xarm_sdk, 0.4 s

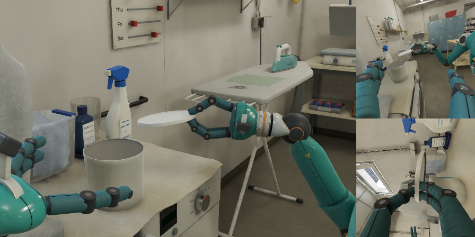R 566 -203 183, 90 43 10, 8 6 -99, 1, tips 0 -8 143, 12 9 145, -12 11 145. L 482 234 229, 11 -99 -7, -97 -9 -22, 126, tips 0 75 145, 12 -74 147, -12 -74 147. Camera 102 562 452, 53 -80 -30, -83 -55 0
right.set_servo_cartesian([565.5, -203.2, 182.6, -84.3, 0.8, -64.1])
right.set_gripper_position(8)
right.move_thumb(0.0, -8.4, 143.2)
right.move_index(11.5, 9.3, 144.7)
right.move_middle(-11.5, 10.6, 145.4)
left.set_servo_cartesian([482.3, 234.4, 229.0, -107.4, -76.5, -156.8])
left.set_gripper_position(850)
left.move_thumb(0.0, 75.2, 145.4)
left.move_index(11.5, -74.1, 146.5)
left.move_middle(-11.5, -74.1, 146.5)

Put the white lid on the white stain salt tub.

right.set_servo_cartesian([596.8, -116.3, 175.1, -84.3, 0.3, -53.7])
right.set_gripper_position(0)
right.move_thumb(0.0, 5.6, 136.2)
right.move_index(11.5, -1.7, 139.8)
right.move_middle(-11.5, -1.4, 140.5)
left.set_servo_cartesian([482.2, 234.5, 229.0, -107.4, -76.5, -156.9])
